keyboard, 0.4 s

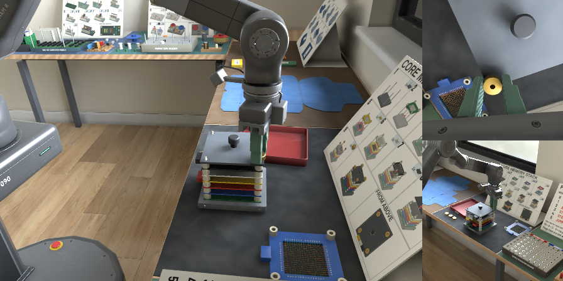R 79 359 561, -1 100 0, 41 0 91, 24. Base. Camera 1241, -2 50 86, 100 4 0

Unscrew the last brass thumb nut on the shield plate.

> a1 q52 x9
